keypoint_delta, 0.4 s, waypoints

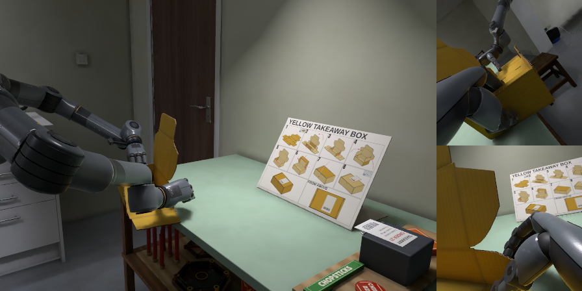R -123 409 1032, -7 55 83, 90 -32 29, 44, tips 18 -16 121, 23 39 111, 6 50 120, -13 54 120. L -315 424 1245, 13 94 -31, -40 34 86, 6, tips 16 -35 123, 24 -57 124, 6 -58 124, -14 -61 120. Base. Camera 1261, 0 23 97, 100 -2 0

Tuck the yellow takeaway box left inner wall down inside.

R506488430463498488490496509t499514503i503535513m500526505r498521502 L504494486489505525488514535t502485495i499508497m500506498r500501500 B500500500
